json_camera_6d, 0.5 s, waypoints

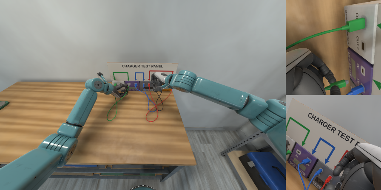R 57 -51 559, -34 47 82, -19 -88 43, 11, tips 18 28 106, 17 65 108, 6 44 74. L -91 -43 632, 83 -32 46, 10 -72 -68, 0, tips 18 -36 106, 19 -55 107, 7 -45 64. Base. Head 0 43. Camera 472, 0 -73 -68
{"right": {"position": [0.057, -0.051, 0.559], "rotation": [-0.921, 0.014, -0.390, -0.194, -0.884, 0.426], "gripper": 0.011, "thumb": [0.018, 0.028, 0.106], "index": [0.017, 0.065, 0.108], "middle": [0.006, 0.044, 0.074]}, "left": {"position": [-0.091, -0.043, 0.632], "rotation": [-0.548, -0.614, 0.568, 0.100, -0.722, -0.685], "gripper": 0.000, "thumb": [0.018, -0.036, 0.106], "index": [0.019, -0.055, 0.107], "middle": [0.007, -0.045, 0.064]}, "base": [0.000, 0.000, 0.000], "head": [0.000, 0.750]}

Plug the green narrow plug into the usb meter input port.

{"right": {"position": [0.058, -0.051, 0.559], "rotation": [-0.921, 0.014, -0.390, -0.194, -0.884, 0.426], "gripper": 0.011, "thumb": [0.017, 0.029, 0.107], "index": [0.017, 0.065, 0.108], "middle": [0.006, 0.043, 0.074]}, "left": {"position": [-0.091, -0.054, 0.657], "rotation": [-0.554, -0.612, 0.564, 0.100, -0.721, -0.685], "gripper": 0.000, "thumb": [0.018, -0.039, 0.104], "index": [0.020, -0.052, 0.106], "middle": [0.007, -0.045, 0.063]}, "base": [0.000, 0.000, 0.000], "head": [0.001, 0.750]}
